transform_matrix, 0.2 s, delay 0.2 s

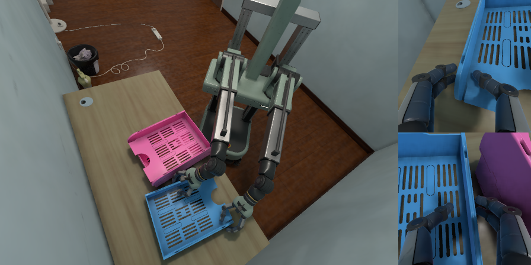R 807 -254 40, 26 -51 -82, -82 -57 9, 40, tips 0 -29 145, 12 28 146, -12 28 146. L 902 -1 41, 66 -35 -66, -61 -76 -21, 29, tips 0 24 145, 12 -22 147, -12 -22 146. Camera 1017 -233 894, -52 0 -85, -25 96 15
right matrix: 0.515 -0.816 0.263 0.807 -0.645 -0.571 -0.508 -0.254 0.565 0.092 -0.820 0.040; gripper: 0.040; thumb: 0.000 -0.029 0.145; index: 0.012 0.028 0.146; middle: -0.012 0.028 0.146
left matrix: 0.431 -0.610 0.665 0.902 -0.542 -0.764 -0.350 -0.001 0.722 -0.209 -0.660 0.041; gripper: 0.029; thumb: 0.000 0.024 0.145; index: 0.012 -0.022 0.147; middle: -0.012 -0.022 0.146

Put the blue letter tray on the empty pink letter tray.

right gripper: 0.029; thumb: 0.000 -0.024 0.145; index: 0.012 0.022 0.146; middle: -0.012 0.021 0.146
left matrix: 0.431 -0.610 0.665 0.902 -0.541 -0.764 -0.350 -0.001 0.722 -0.209 -0.660 0.041; gripper: 0.018; thumb: 0.000 0.018 0.145; index: 0.012 -0.016 0.147; middle: -0.012 -0.015 0.147
